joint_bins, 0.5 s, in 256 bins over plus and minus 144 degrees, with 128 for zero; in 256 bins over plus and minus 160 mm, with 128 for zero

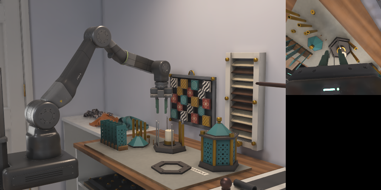R joints -5 47 60 0 73 -44, 676 -14 1016, 0 0 -100, 75 -66 0, 30. Torso joints 484. Base. Camera -364 -1486 1325, 53 84 -12, 85 -53 -1

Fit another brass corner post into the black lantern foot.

120 127 132 128 124 136 70 128 128 128 128
